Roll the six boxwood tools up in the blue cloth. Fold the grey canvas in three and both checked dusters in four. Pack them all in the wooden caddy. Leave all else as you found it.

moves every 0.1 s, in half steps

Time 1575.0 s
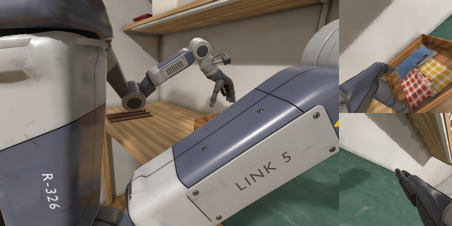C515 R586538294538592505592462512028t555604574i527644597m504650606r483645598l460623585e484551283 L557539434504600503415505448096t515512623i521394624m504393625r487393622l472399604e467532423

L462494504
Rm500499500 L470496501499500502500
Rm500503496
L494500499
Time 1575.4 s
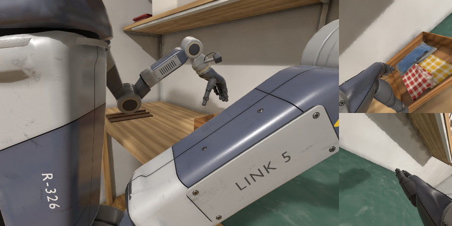C515 R586538294538592505592462512027t555604574i527644597m504648608r483645598l460623585e484551283 L550538434503600502415504447096t515512623i521394624m503393625r487393622l472399604e463534423

hold
hold
L478496505502498496500
L454492509503496493500
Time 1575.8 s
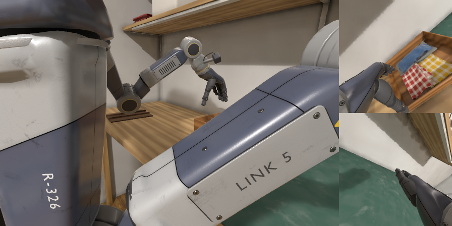C515 R586538294538592505592462512028t555604574i527644597m504650606r483645598l460623585e484551283 L549538435504600503415505447096t515512623i521394624m504393625r487393622l472399604e461535422

L436492513504496491500
L425492517507496490500
L421492517507496490500
L420490519507496490500
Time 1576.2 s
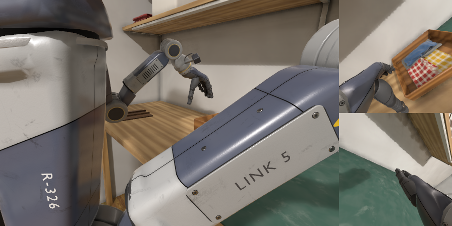C515 R586538294538592505592462512028t555604574i527644597m504650606r483645598l460623585e484551283 L534537439512599507418514445096t515512623i521394624m504393625r487393622l472399604e449543414

L422492518509496491500
L428492516509496491500
L441494511505496494500
L457496510504496495500
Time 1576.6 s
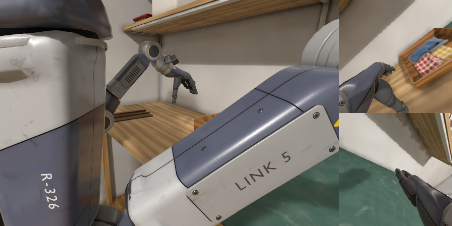C515 R586538294538592505592462512028t555604574i527644597m504650606r483645598l460623585e484551283 L519535442519597513421523443096t515512623i521394624m504393625r487393622l472399604e440548401

L478498505
L491498500500500500500
hold
hold
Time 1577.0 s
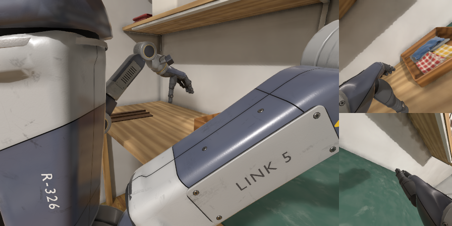C515 R586538294538592505592462512028t555604574i527644597m504650606r483645598l460623585e484551283 L516535443519597514422524443096t515512623i521394624m504393625r487393622l472399604e439549398

Ri500499500m500504495r499502498
Rt511492504i499495505m500503496
Rt523467521i497488512m500490508r500496504l501498502
Rt514438539i495474522m500475516r503486513l504494507
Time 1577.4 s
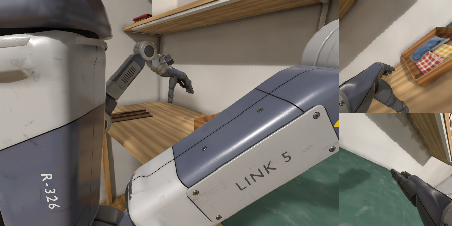C515 R586538294538592505592462512038t573587585i525636605m504644612r483642601l460622586e484551283 L516535443519597514422524443096t515512623i521394624m504393625r487393622l472399604e439549398

Rt480414546i496472521m500463517r504472520l507491510
Rt441413531i497480513m500467509r504470517l510485514
Rt449444513i499485507r503477509l508489509
Rt466470499
